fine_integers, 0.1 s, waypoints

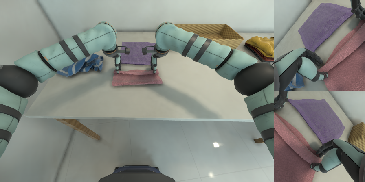R 664 -91 27, -30 -1 -95, 95 4 -30, 28, tips 12 19 105, 18 59 105, 3 59 105. L 663 99 29, -29 1 -96, -96 1 29, 28, tips 12 -19 105, 18 -60 106, 4 -60 105. Base. Head 0 34. Camera 260 0 396, 58 0 -81, 0 -100 0
66408,-9131,2684,-20199,-21020,3231,2807,1241,1876,10452,1772,5943,10501,321,5942,10509,66269,9868,2941,20560,-20788,-3072,2819,1221,-1893,10470,1798,-5951,10564,368,-5995,10533,0,0,0,-9,5998

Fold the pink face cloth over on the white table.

66439,-9152,2627,-20228,-21053,3182,2790,1251,1840,10429,1769,5951,10499,324,5951,10506,66270,9867,2937,20616,-20845,-2979,2779,1236,-1863,10473,1794,-5959,10562,372,-6004,10530,-19,69,1,-9,6014
